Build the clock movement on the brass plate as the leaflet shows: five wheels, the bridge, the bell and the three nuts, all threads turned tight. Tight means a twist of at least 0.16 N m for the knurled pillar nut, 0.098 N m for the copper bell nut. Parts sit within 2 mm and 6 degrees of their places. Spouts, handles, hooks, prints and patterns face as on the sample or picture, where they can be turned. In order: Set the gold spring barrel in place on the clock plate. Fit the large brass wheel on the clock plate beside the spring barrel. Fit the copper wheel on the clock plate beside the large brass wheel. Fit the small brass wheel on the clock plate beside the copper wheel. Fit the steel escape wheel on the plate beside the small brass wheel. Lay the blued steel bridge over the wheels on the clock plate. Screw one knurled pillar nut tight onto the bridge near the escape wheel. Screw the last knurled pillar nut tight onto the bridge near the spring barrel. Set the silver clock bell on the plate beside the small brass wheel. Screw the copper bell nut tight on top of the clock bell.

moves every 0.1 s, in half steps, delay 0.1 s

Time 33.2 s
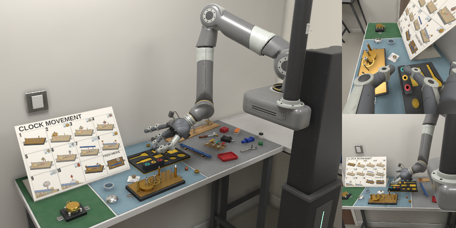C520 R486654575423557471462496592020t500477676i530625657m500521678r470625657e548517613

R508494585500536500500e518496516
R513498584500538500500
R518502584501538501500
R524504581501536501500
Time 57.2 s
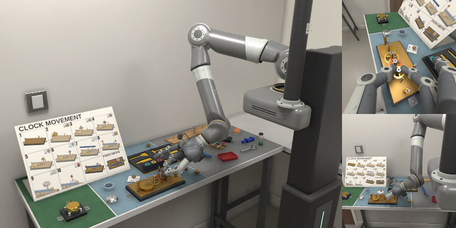C520 R496667545423562486479496598006t500483676i530595677m500513678r470595676e532537599

Rt500508497m500489496
Rt500503499m500496499
Rt500499500m500501500
Rt500497500m500502500
Rt500496500m500503499
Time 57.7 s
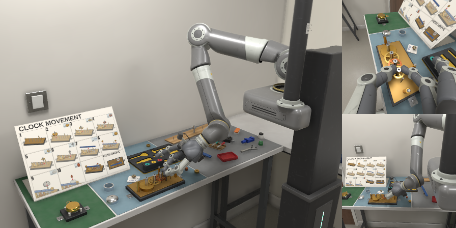C520 R497667545423562486479496598008t500483676i530595677m500514679r470595676e532537599

Rt500496500m500503500
Rm500503500
Rt500499500i500514493m500503500r500513493
Ri500517491r500520489
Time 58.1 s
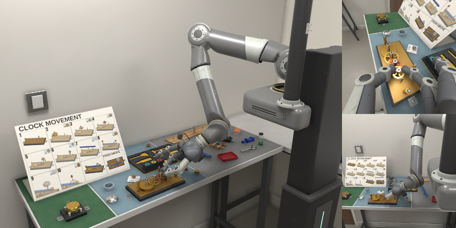C520 R496667545423562486479496598015t500479676i530595677m500517678r470595676e532537599

Ri500517490r500520488
R501498499i500514490r500518488
R501484499i500512491r500512491
R500468503t500499500i500511491m500502500r500508493
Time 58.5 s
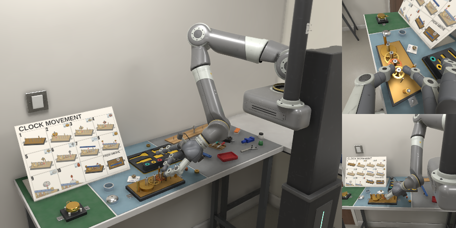C520 R497667545423562486479496598017t500478676i530613667m500519678r470616664e532537599

R502452517501504501500i500508494r500503497
R507446537500506500500m500501500r500503497e528440512
R510462567500510500500t500499500e534450528
R512482592499516501500i500501499e537472545
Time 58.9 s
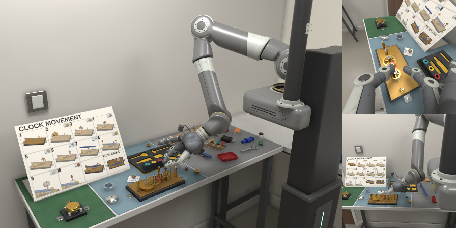C520 R497657549423562488481496598020t500478676i530624658m500521678r470620661e536527601

R515490601500518503500r500505496
R515492604500518503500
R515492601500518503500
R516490602499518501500r500501499
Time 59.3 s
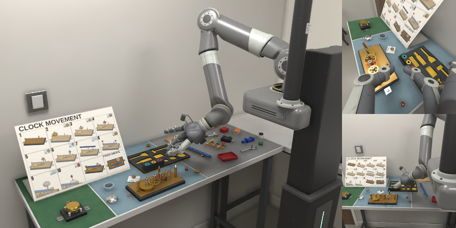C520 R500654570421561498494496600020t500477676i530624657m500521678r470624658e545522612

R515490601500518500500e541476530
R515492601501518501500e539480527
R515492601501518501500e541484530
R519494603501518501500e541484530
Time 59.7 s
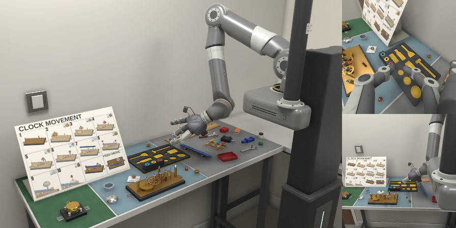C520 R503652593421561508507496600020t500477676i530625657m500521678r470625657e555517620

R523496601501518501500e540488528
R526498599499518501500e540492528
R531502597499520501500
R535504596501518501500
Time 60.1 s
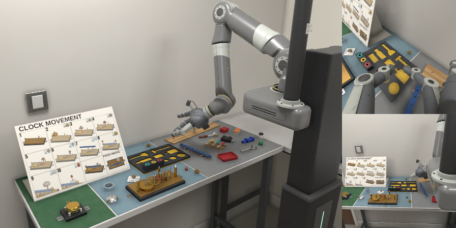C520 R508651615422560519521497598020t500477676i530625657m500521678r470625657e564514626

R539508595501518501500
R541508593501518501500e534506525
R542510592501518501500e532506522
R542510592501518501500e533508524
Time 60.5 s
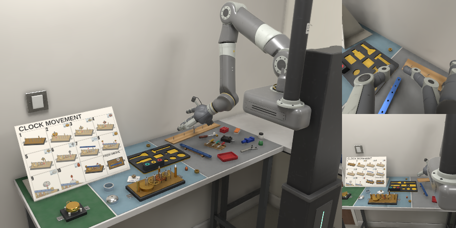C520 R517653637425559530534497594020t500477676i530625657m500521678r470625657e573515633

R543510593500520500500e535508522
R543510593500518500500e533508521
R542510592501518501500e532510520
R542508592501518501500e531510518
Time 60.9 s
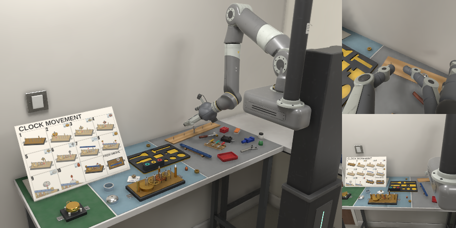C520 R526655657429558540547497588020t500477676i530625657m500521678r470625657e580516638

R538508585501518501500e525510515
R531510572500516500500e518512513
R520518542e508520512
R508524517
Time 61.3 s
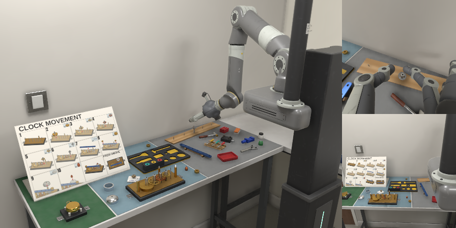C520 R534657676434557549558497582020t500477676i530625657m500521678r470625657e586519642

R503518503
hold
hold
hold
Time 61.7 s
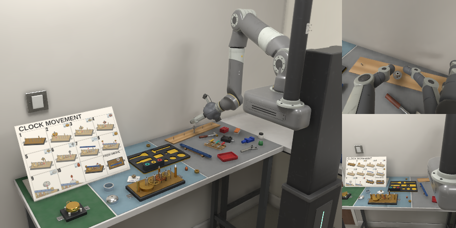C520 R535661678435558549558497581020t500477676i530625657m500521678r470625657e586522643

R497510500
R497520500
R500526500
R501526499
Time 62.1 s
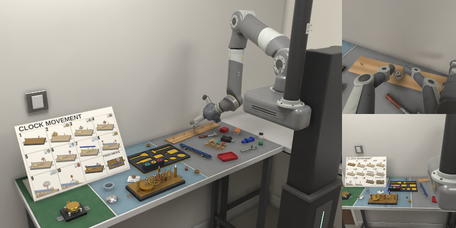C520 R535663678435558549558497581020t500477676i530625657m500521678r470625657e586524644

R500522500501500501500
R500518500
R500512500
R500508500
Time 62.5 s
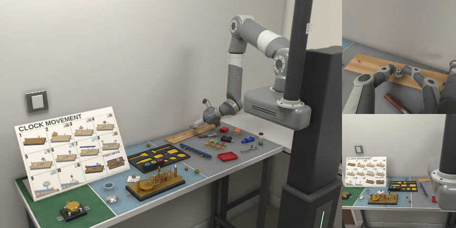C520 R535668678434557549558497581020t500477676i530625657m500521678r470625657e586530646

hold
hold
Rt500505500m500495500
hold
Rt500505500m500494500
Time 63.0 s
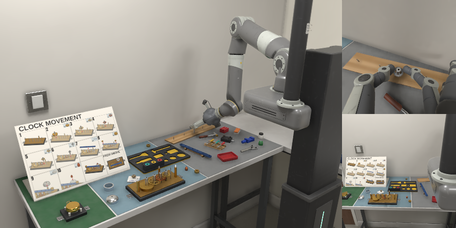C520 R535669678434557549558497581019t500478676i530625657m500520678r470625657e586531646

Rt500505500m500494500
Rt500505500m500494500
Rt500501499m500498499
Rt500505498i500497502m500492496r500497502
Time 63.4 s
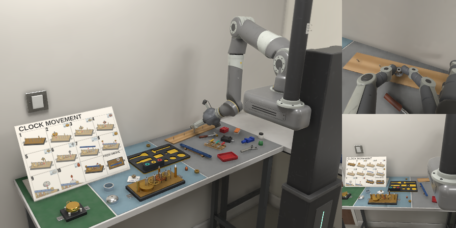C520 R535669678434557549558497581009t500482676i530625657m500515679r470625657e586531646

Rt500509496i500493506m500485493r500493506
Rt500512495i500493506m500482492r500493506
Ri500492506r500492506
Ri500492506r500492506
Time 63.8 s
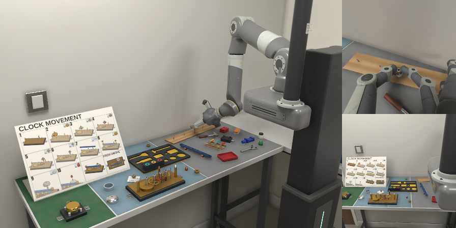C520 R535669678434557549558497581007t500483676i530619661m500513678r470620661e586531646

Ri500492506r500492506
Ri500492505r500492505
R500496500i500492505r500492505
R500482500i500492505r500492505e492482491
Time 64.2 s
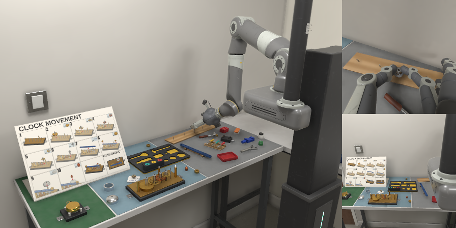C520 R535669678434557549558497581006t500484675i530610668m500513678r470611668e586531646

R500466497i500492505r500492505e496466487
R493446490i500492504r500492505e501446480
R485436478500496500500e501436475
R469448452500488500500i500496502e488448473
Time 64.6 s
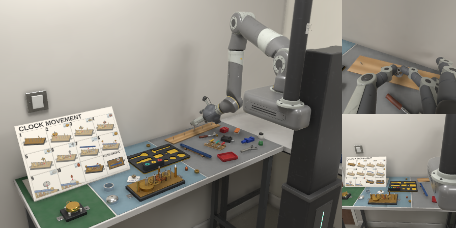C520 R535662677434557549558497581006t500484675i530601674m500513678r470601674e586524644

R454470428500480500500i500496502r500499500e478470477
R443482416500476500500e471482478
R442484415500476500500e468486478
R442484412500478500500r500498501e468486478
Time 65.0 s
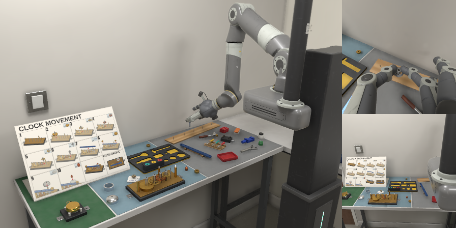C520 R526653663429557541547496588006t500484675i530596676m500513678r470598675e581515638

R442484412500478500500e468486475
R442482414499476501500e470486473
R444484413499476501500e464486470
R445484412500478500500
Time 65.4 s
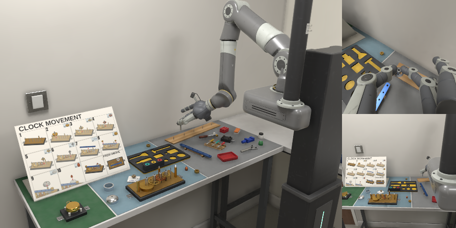C520 R513650644423557528532497595006t500484675i530595676m500513678r470596676e574512632

R447484410500476500500
R455486408500476500500
R465490404499476501500
R478494400499476501500e470498473
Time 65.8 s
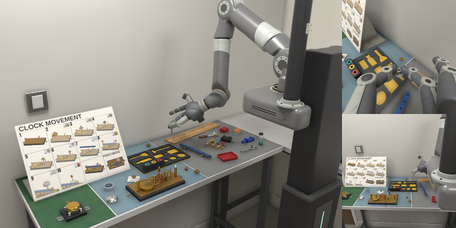C520 R501646623419557514515496599006t500484675i530595677m500513678r470596676e567509626

R487496395500476500500
R495498395500476500500
R504502395500476500500
R508502397500476500500e470510479
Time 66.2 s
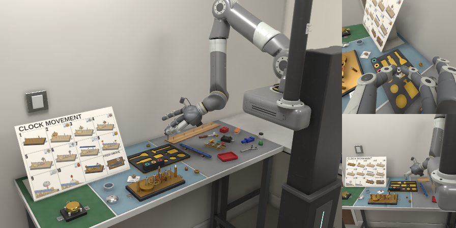C520 R498646600418557499497496600006t500484675i530595677m500513678r470596676e561509620

R508502397500476500500e466510472
R506502396497476500500e466512472
R506502396497478500500
R506502396500478500500
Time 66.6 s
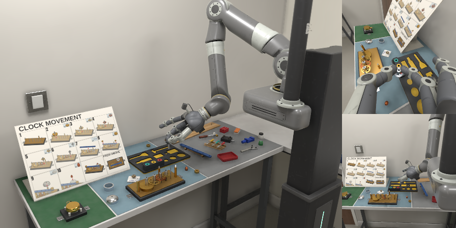C520 R500646577419557485479497598006t500484675i530595677m500513678r470596676e553512615

R508504397500476500500
R505502408500478500500e469510464
R504504428500482500500e473508465
R503514456
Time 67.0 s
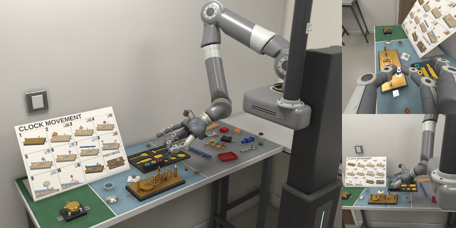C520 R501647555423557472463496593006t500484675i530595677m500513678r470596676e546514608

R501522483
R500516497
hold
hold
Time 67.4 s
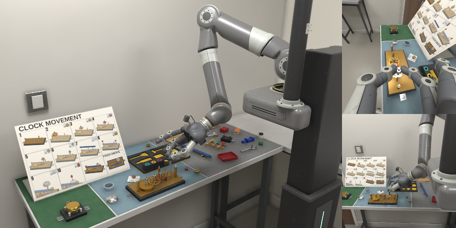C520 R501650549424557468459497591006t500484675i530595677m500513678r470596676e542519606

hold
R500506500499500499500
R500510500496500498500
R500512500
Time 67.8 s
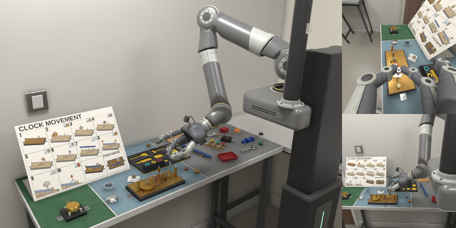C520 R501651549424557468459497591006t500484675i530595677m500513678r470596676e542520606

R501514501
R500516500
R500518500
R500530500
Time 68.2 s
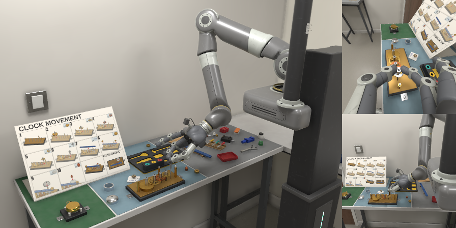C520 R501654549424557467459498591006t500484675i530595677m500513678r470596676e541523607

R500542500e484546504
R500544500e483548499
R500540500
R501528501
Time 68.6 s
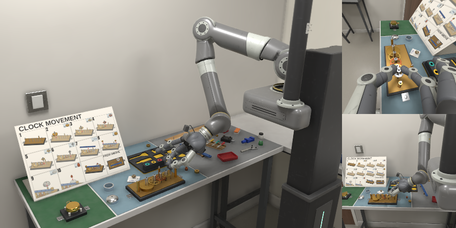C520 R501662549424557467459498591006t500484675i530595677m500513678r470596676e538532608

R501516501
R500508500
hold
hold
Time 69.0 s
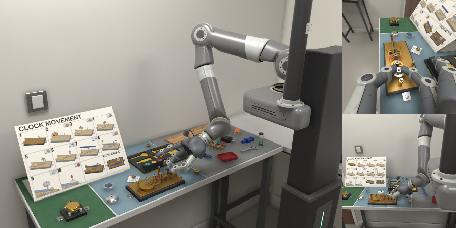C520 R501666549424557467459498591006t500484675i530595677m500513678r470596676e538537609

Rt500508497m500487495r500499500
Rt500503499m500496499r500499500
Rt500499500m500501500r500501500
Rt500498500m500502500r500501500
R500500500t500496500m500503500
Rt500496500m500503500
hold
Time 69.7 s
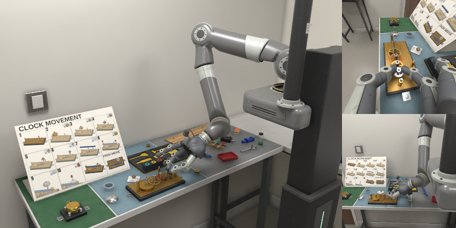C520 R501666549425557467459498591011t500482676i530595677m500516678r470596676e538537609

Ri500504498m500502500r500503498
R500496500i500516491m500502500r500515491
R500484500i500519489r500521487
R501468501t500496500i500519488m500504500r500521486
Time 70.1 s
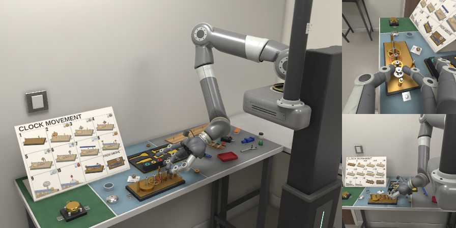C520 R501666549425557467459498591016t500479676i530599675m500518678r470600674e538537609

R506456503503498500500i500515489m500504500r500515489e510444490
R510452507506494497500i500512491r500509493e513430479
R515464513514488492500r500506495
R521480519522480485500i500504496
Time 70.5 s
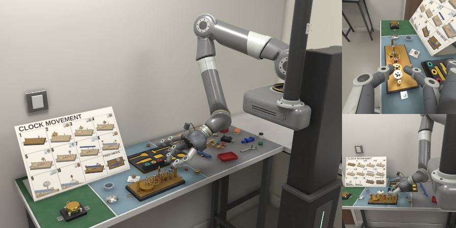C520 R502658550426558467458497590023t500476676i530620661m500522678r470622660e540526607

R523490522525478482500i500501499
R525494523526478484500
R525494523526478484500
R525494521527480483500
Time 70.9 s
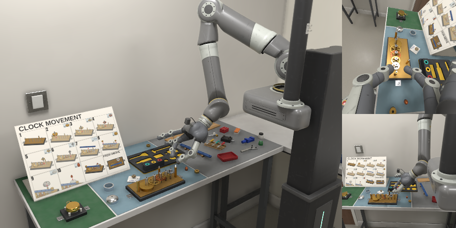C520 R508655554438572468443487581024t500475676i530624657m500523678r470624657e543509596

R523494519529482481500
R522496518529482481500
R522496521530482483500e511458424
R520496525529482484500e510464425
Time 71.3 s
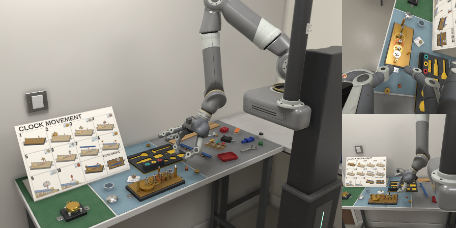C520 R513654559452584476430479568025t500475676i530625657m500523678r470625657e546497583

R516498526525480482500e512474448
R515502530522478482500e512480472
R513504537518474481500
R510506543515470481500
